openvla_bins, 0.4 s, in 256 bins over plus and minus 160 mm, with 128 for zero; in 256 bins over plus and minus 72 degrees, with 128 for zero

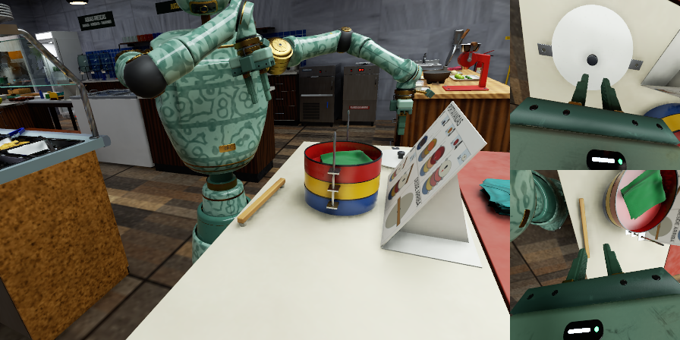R 17 -202 818, 27 90 34, 91 -11 -41, 30. L 551 -150 1111, 7 93 37, -34 37 -86, 24. Base. Camera 446, -7 -92 -38

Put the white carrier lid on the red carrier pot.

128 128 128 128 128 128 71 141 138 146 127 122 126 57 128 128 128
